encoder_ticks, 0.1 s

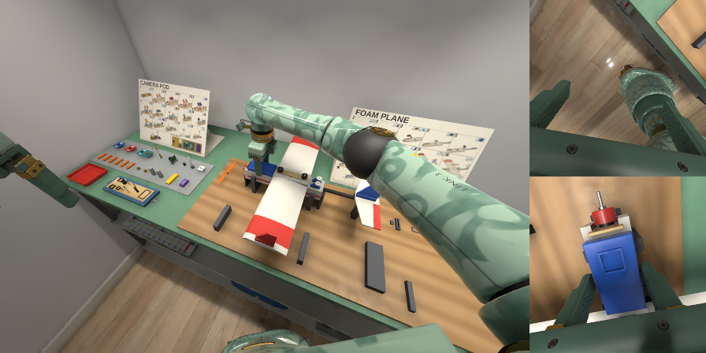R joints 88 5 -83 48 112 -107 16, 609 -66 134, 0 0 -100, 87 -50 0, 57. L joints 138 74 -109 122 155 -126 93, 365 342 330, 0 0 -100, 0 -100 0, 110. Torso joints 325. Base. Head -8 46. Camera 151 -11 562, 69 -10 -72, -14 -99 0
3048,2103,1108,2590,3327,831,2234,57,3623,2890,805,3439,3811,611,3110,110,325,0,0,2048,1958,2573

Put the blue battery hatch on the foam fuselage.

3048,2101,1107,2586,3327,830,2234,62,3624,2890,805,3439,3811,611,3109,110,325,0,0,2048,1958,2574
